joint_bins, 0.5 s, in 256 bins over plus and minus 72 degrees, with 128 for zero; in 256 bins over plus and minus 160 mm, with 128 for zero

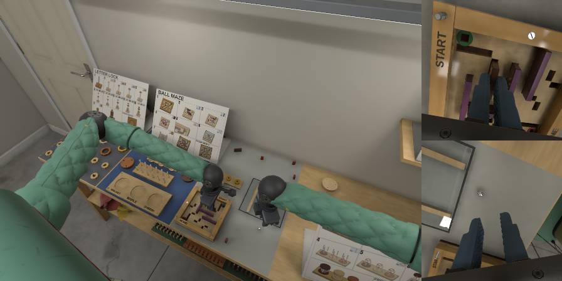R joints 95 51 -111 130 -100 75 -45, 569 -176 142, 0 0 -100, -82 -57 0, 22. L joints 78 36 -103 119 75 -78 -4, 575 50 41, -8 1 -100, -100 -1 8, 7. Torso joints 776. Base. Camera 148 -209 989, 59 34 -73, 47 -88 -4

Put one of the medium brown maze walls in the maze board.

128 128 128 128 128 128 128 50 128 127 128 128 127 128 129 0 128 128 128 128
